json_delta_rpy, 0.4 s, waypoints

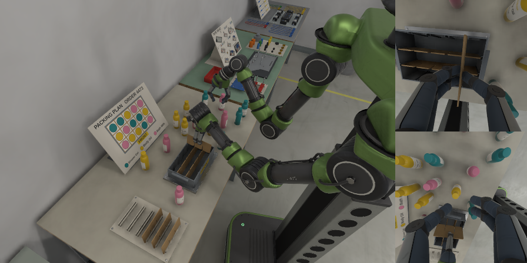R 441 -422 248, 0 0 -100, -100 -6 0, 34, tips 0 -26 145, 12 25 147, -12 25 147. L 502 -208 137, 9 8 -99, -28 -95 -10, 0, tips 0 8 144, 12 -7 146, -12 -7 146. Base. Camera 411 588 1018, 9 -69 -71, -98 -17 4

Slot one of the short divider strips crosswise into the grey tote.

{"right": {"position": {"x": 0.3, "y": 0.1, "z": -0.1}, "rotation": {"roll": -0.1, "pitch": 0.0, "yaw": 0.0}, "thumb": {"thumb_x": 0.0, "thumb_y": -0.3, "thumb_z": 0.1}, "index": {"index_x": 0.0, "index_y": 1.1, "index_z": 0.1}, "middle": {"middle_x": 0.0, "middle_y": 1.1, "middle_z": 0.1}}, "left": {"position": {"x": -0.4, "y": 0.3, "z": -7.5}, "rotation": {"roll": 0.6, "pitch": 1.8, "yaw": 0.2}, "thumb": {"thumb_x": 0.0, "thumb_y": -12.9, "thumb_z": -6.3}, "index": {"index_x": 0.0, "index_y": 10.4, "index_z": -4.7}, "middle": {"middle_x": 0.0, "middle_y": 10.0, "middle_z": -4.6}}, "base": {"forward": -0.1, "left": -0.1, "turn_left": 0.0}}
